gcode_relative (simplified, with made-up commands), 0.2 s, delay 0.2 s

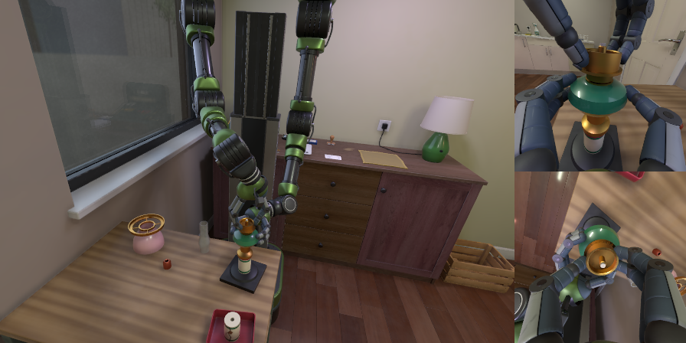R 551 86 971, 3 -7 -100, 49 -87 8, 35, tips 0 -25 144, 12 27 146, -12 27 146. L 547 82 920, 98 -19 0, -19 -98 0, 68, tips 0 42 145, 12 -41 146, -12 -45 147. Base. Camera 1175 178 1420, -91 -11 -41, -14 99 6

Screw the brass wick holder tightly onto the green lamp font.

T1 G91 G1 X0.6 Y-0.5 Z0.0 A-0.5 B-0.1 C-22.8 S19.8
T2 G91 G1 X0.0 Y0.0 Z0.0 A0.0 B0.0 C0.0 S53.2
